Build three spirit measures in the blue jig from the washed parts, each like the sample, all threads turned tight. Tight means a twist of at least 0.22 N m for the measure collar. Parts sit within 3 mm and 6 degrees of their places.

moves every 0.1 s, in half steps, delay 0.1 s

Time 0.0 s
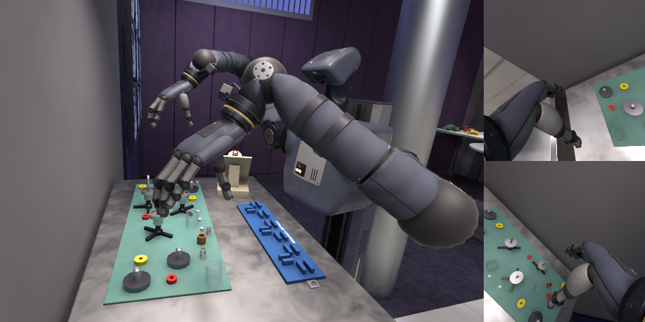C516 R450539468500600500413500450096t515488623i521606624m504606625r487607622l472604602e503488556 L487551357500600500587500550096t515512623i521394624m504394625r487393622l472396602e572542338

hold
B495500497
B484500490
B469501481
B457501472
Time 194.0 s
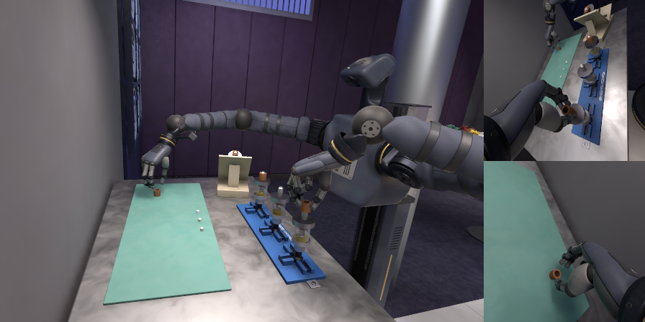C516 R434594483500600500446500416031t515524624i523570625m506570625r490540566l479539560e505543556 L544567398500600501584501446014t515467624i524438625m506439625r490458556l478458551e634534351

hold
hold
R502516499 L500512500
R502532499t500503500i500496500m500496500 L500522500t501489497i499506498m500505498
R500534500t500504500m500495500 L500524500t500496499i500502499m500502499
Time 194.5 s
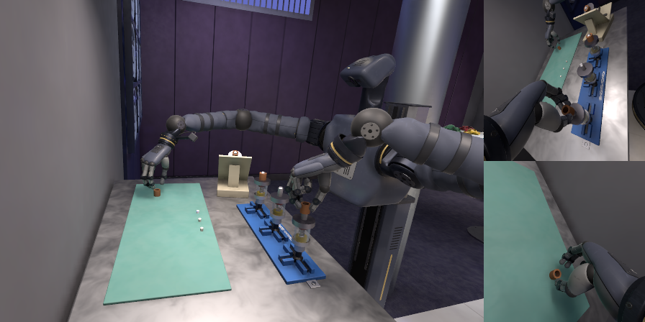C516 R434597483500600500446500416031t515524624i523570625m506570625r490540566l479539560e505544556 L544569398500600501584501446014t515467624i524438625m506439625r490458556l478458551e634535351

R500528500i500496500m500495500 L500520500t500501500i500499500m500499500
R500516500t500503500i500496500m500495500 Lt500502500i500498500m500498500
Rt500503500i500496500m500495500 Lt500503500i499497500m500496500
Rt500503500i500495500m500495500 Lt500504500i500496500m500495500
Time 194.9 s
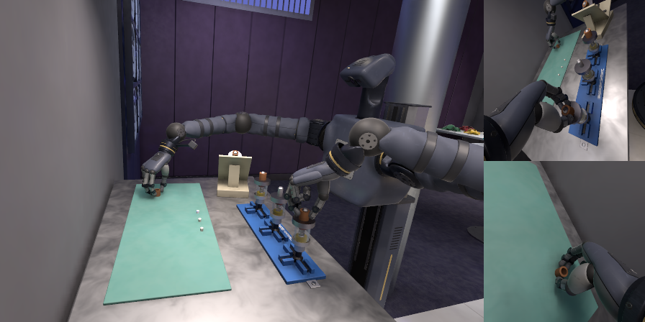C516 R434602483500600500446500416020t515528624i523564625m506563625r490540566l479539560e505546556 L544572398500600501584501446018t515470624i524437625m506437625r490458556l478458551e635536351

Rt500504500i500495500m500497500 L500498500t500504500i500495500m500495500r500500503l500502504
Rt500499500i500495500m500500499 L500484500i500497500r500501504l500501503
Rt500503500i500499500m500497499 L500468500r500502507l501502506
Rt501509498i499497499m500494498r500500498l500500498 L501460497r500500504
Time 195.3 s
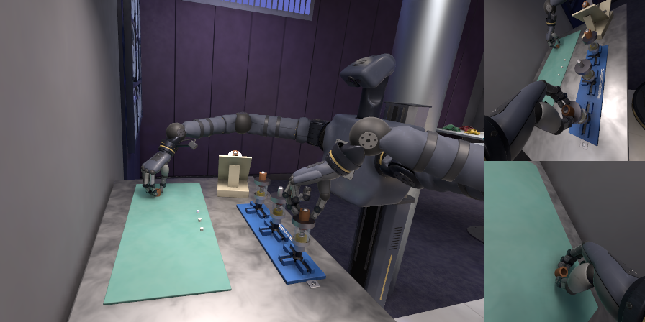C516 R434602483500600500446500416018t515528625i524560626m506561625r490540566l479539560e505546556 L544570398500600501584501446027t515474624i524432625m506432625r490458559l478460554e634535351

R500498500t501513496i499497498m500494498r500500497 L498456489500498500500r500500504l500500503
R505486497i499496498r500500497l501500497e501486502 L493452469500494500500l500500502
R513472494500498500500t501512496i499494498m500493497r500500497e500478504 L490450452500488500500r500500502
R534466484500496500500t501511497r500500497l501500497e503474512 L489456444500486500500
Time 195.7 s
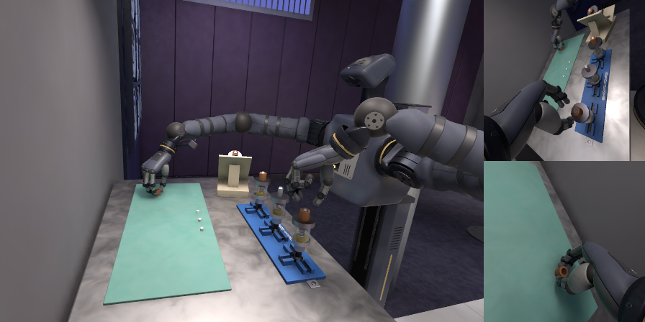C516 R435600482500600500446500416015t515530624i523560625m506561626r490540563l479539557e505544556 L543560393500600501586501449027t515474624i524432625m506432625r490459564l478461558e634533351

R556464473500496500500r500500497 L489464444500488500500r500501501l501500501
R573462462500496500500 L493478458500490500500r500501501e504490502
R583460456500494500500t501513497m499492497r500501497l500500498 L496492474497494499500
R589460454500492500500t501515496i499493498m499491497l500500498 L497498488
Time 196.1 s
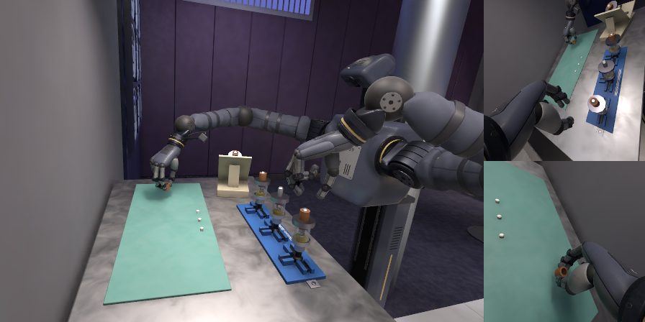C516 R446593476500600500448500414015t515530624i523560625m507560625r490540560l479539555e507539560 L541554383500600501590501456027t515474624i524432625m506432625r490460565l479461559e634532351

R589464454501492497500t501517495m499491496r500501497l500500498
R589466454501494497500l500501498e506466499
R591466453500494500500r500501498e505460490
R591466453500492500500l500501499e505464485
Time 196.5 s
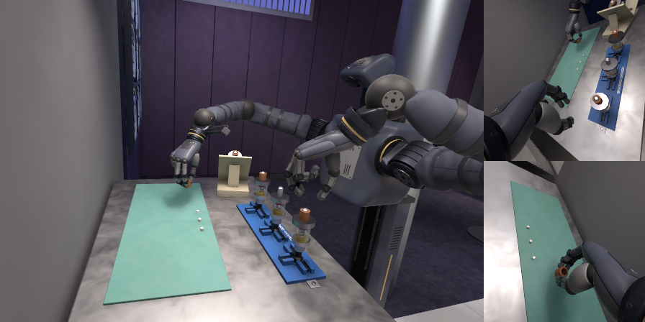C516 R466584466500600500453500412015t515530624i523559625m506560626r490541557l479540552e508531561 L540553381500600500590500457027t515474624i524432625m506432625r490460566l479461559e634531351

R591468453499492498500e504468479
R590468452499492498500r499502499l500501499 L500500500
R590468452500494500500
R591468453502494499500
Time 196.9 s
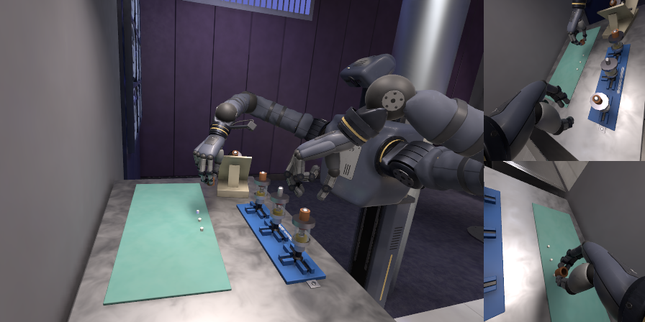C516 R488576454500600500459500409014t515530624i523559625m506560625r490542556l478541551e509522555 L540553381500600500590500457027t515474624i524432625m506432625r490460566l479461559e634531351

R591470453502492499500
R593472452499492498500e508464455
R593472452499492498500t501514496i499494498m500492497
R591472453500494500500t500512497i500496498m500493497
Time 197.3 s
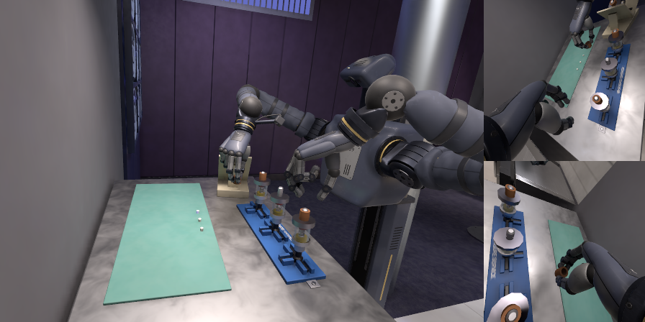C516 R509570444500600500464500407014t515530624i523559625m506560625r490543556l478541550e511514545 L540554381500600500590500457027t515474624i524432625m506432625r490460566l479461559e634531351

R590474452500494500500
R582480457500494500500i499496499
R570486464499494498500e516472453
R549494477
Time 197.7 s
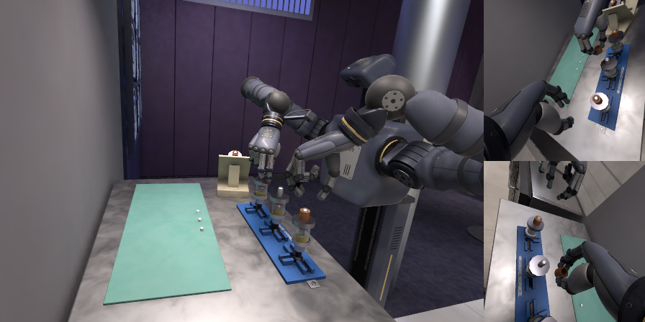C516 R526565435500600500467500405015t515530624i524559625m507560626r490543556l478541550e513509536 L541554381500600500590500457027t515474624i524432625m506432625r490460566l479461559e634531351

R529502487500498500500
R513502494500498500500
hold
hold
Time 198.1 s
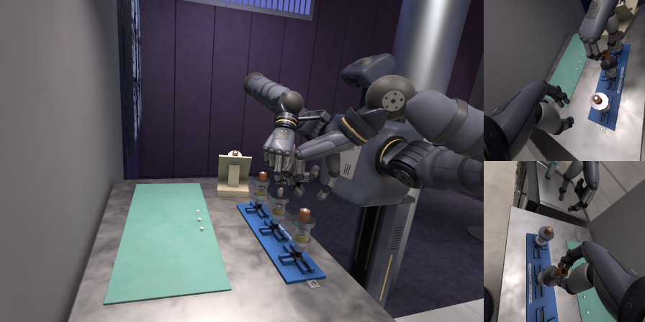C516 R534565431500600500470500405015t515530624i523560625m507560626r490543556l478541550e515506530 L540554381500600500590500457027t515474624i524432625m506432625r490460566l479461559e634531351

hold
R500500500
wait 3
R502506499
R502512499
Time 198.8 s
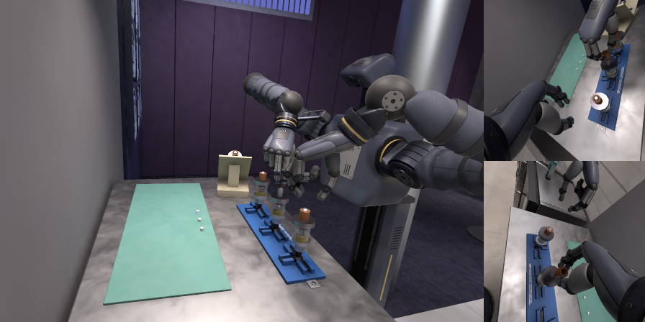C516 R534565431500600500470500405015t515530624i523560625m507560626r490543556l478541550e515506530 L540554381500600500590500457027t515474624i524432625m506432625r490460566l479461559e634531351

R502514499
R501510497
R500506500
hold
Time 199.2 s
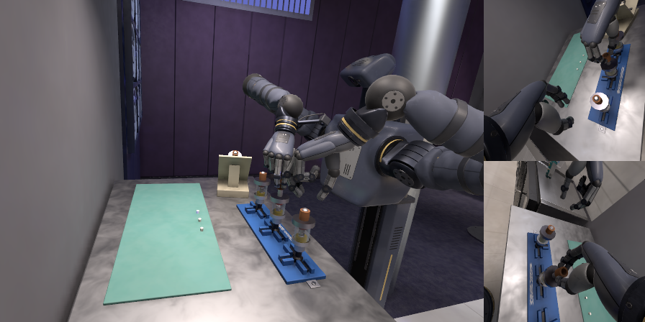C516 R534567430500600500470500405015t515530624i523559625m507560626r490543556l478541550e514507529 L540554381500600500590500457027t515474624i524432625m506432625r490460566l479461559e634531351

hold
hold
hold
R500512500
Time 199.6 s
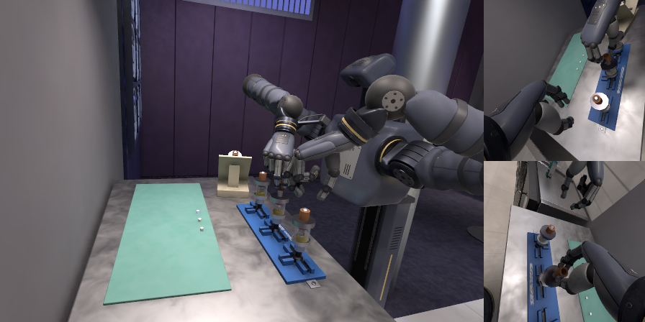C516 R534567430500600500470500405015t515530624i523559625m507560626r490543556l478541550e514507529 L540554381500600500590500457027t515474624i524432625m506432625r490460566l479461559e634531351

R500522500t501509498i500497499m499494498
R500524500t500503499i500499499m500498499
R500518500t500499500i500501500m500501500
R500510500t500498500i500502500m500502500
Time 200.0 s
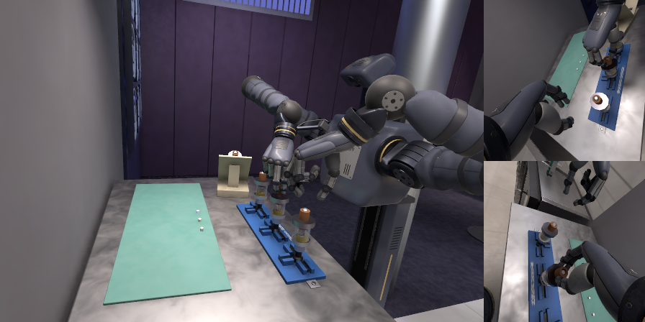C516 R534572430500600500470500405017t515528624i524560625m507561626r490543556l478541550e513509529 L540554381500600500590500457027t515474624i524432625m506432625r490460566l479461559e634531351

Rt500497500i500504500m500504500
Rt500496500i500505500m500504500
R500496500t500497500i500505500m500505500r500498502l500499502
R500482500t500490500i500512500m500512500r500499504l500499503
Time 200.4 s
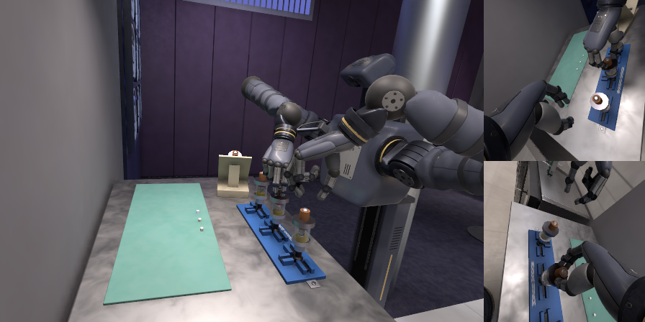C516 R534572430500600500470500405025t515525625i524564625m506565626r490543556l478541551e513509529 L540554381500600500590500457027t515474624i524432625m506432625r490460566l479461559e634531351

R499466503t500483500i500519500m500519500r500497505l501498506
R496460509t500481500i500521500m500521500r500499506l500500504
R491462520t500488500l500500502e508482528
R481466542500502500500r500500504l500500502
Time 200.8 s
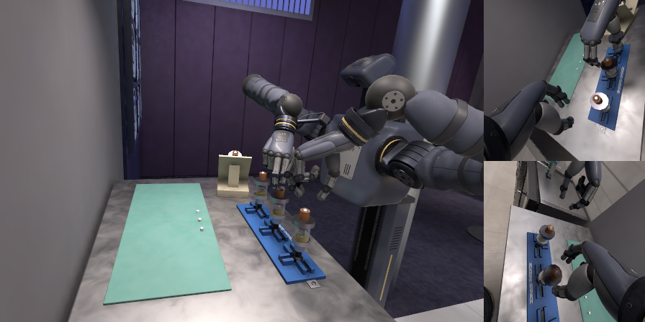C516 R533565432500600500470500405063t515507625i524586625m506586626r490540562l478540556e514507531 L541554381500600500590500457027t515474624i524432625m506432625r490460566l479461559e634531351

R472468564
R462470580500504500500r500500502
R457470590500504500500l501500502
R456472593500504500500r500500501e512516600
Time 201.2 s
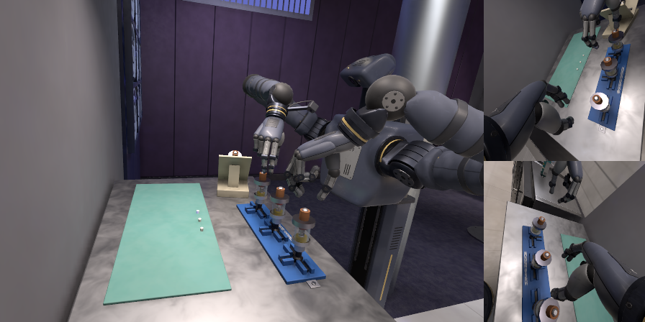C516 R525557449500600499467499406070t515504625i524589625m506589626r490540565l478540558e515508552 L540554381500600500590500457027t515474624i524432625m506432625r490460566l479461559e634531351

R455474591e519516596
R457474590502504499500
R458476592502504499500l500499500
R456476593502504499500
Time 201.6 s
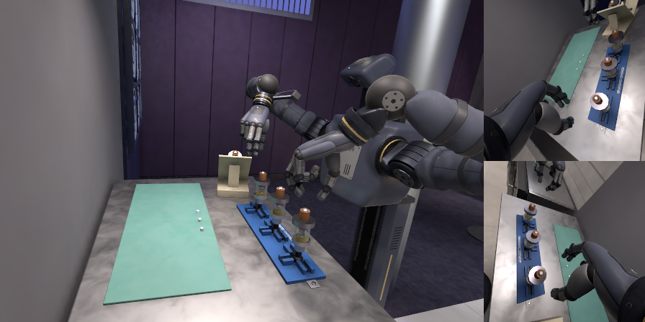C516 R515552470500600499464499407070t515504625i524589625m506589626r490540566l479539559e519513573 L541554381500600500590500457027t515474624i524432625m506432625r490460566l479461559e634531351

R456476593
R455478591501504502500e535528568
R455480591501504502500e537528564
R456480593502504499500e535532556
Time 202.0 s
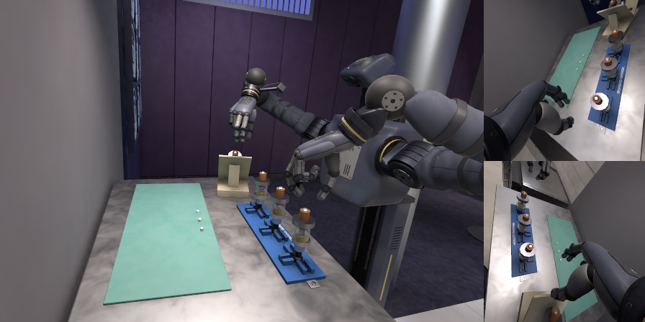C516 R505547490500600499462499408070t515504625i524589625m506589626r490540566l478539559e527521589 L540553381500600500590500457027t515474624i524432625m506432625r490460566l479461559e634531351

R456480593502504499500e533534550
R453482592500504500500e533528543
R455484591
R461488582502504499500
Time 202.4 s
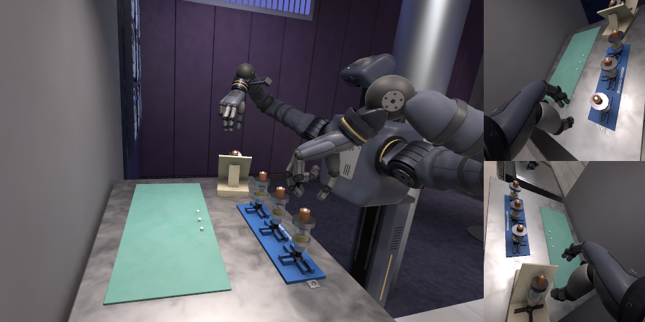C516 R495543511500600499459499409070t515504625i524589625m506589626r490540566l478539559e535528599 L540553382500600500590500457027t515474624i524432625m506432625r490460566l479461559e634531351

R467492569
R477498547
R486502527
R494502513501502502500
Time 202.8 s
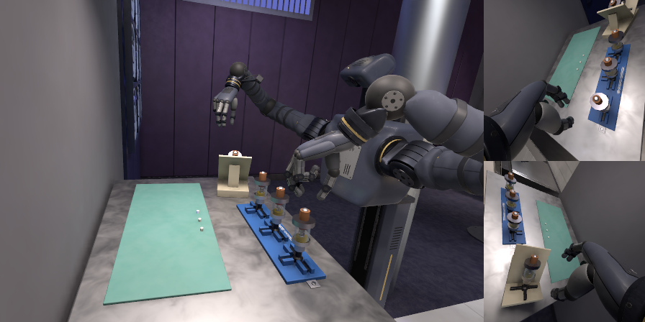C516 R490542523501600500458500409070t515504625i524589625m506589626r490540566l478539559e538532603 L540554382500600500590500457027t515474624i524432625m506432625r490460566l479461559e634531351

hold
hold
hold
hold
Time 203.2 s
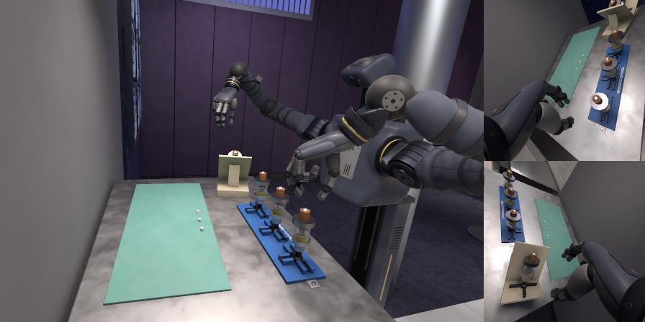C516 R490542523500600500457500410070t515504625i524589625m506589626r490540566l478539559e538532603 L541554381500600500590500457027t515474624i524432625m506432625r490460566l479461559e634531351

hold
hold
hold
hold
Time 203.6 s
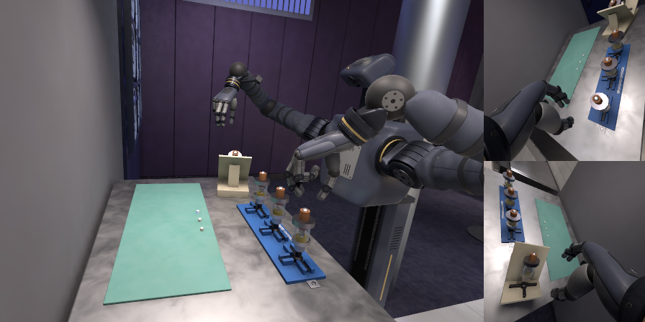C516 R490542523500600500457500410070t515504625i524589625m506589626r490540566l478539559e538532603 L540554381500600500590500457027t515474624i524432625m506432625r490460566l479461559e634531351

hold
hold
hold
hold
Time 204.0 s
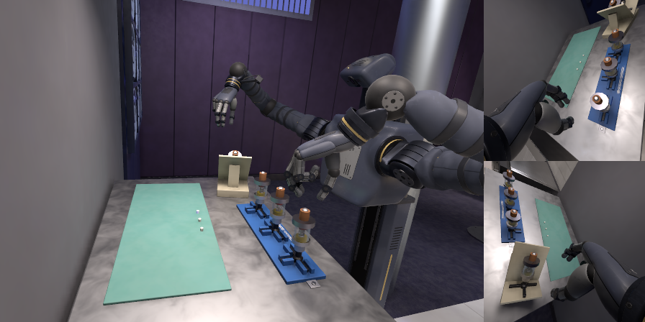C516 R490542523500600500457500410070t515504625i524589625m506589626r490540566l478539559e538532603 L540554381500600500590500457027t515474624i524432625m506432625r490460566l479461559e634531351

done
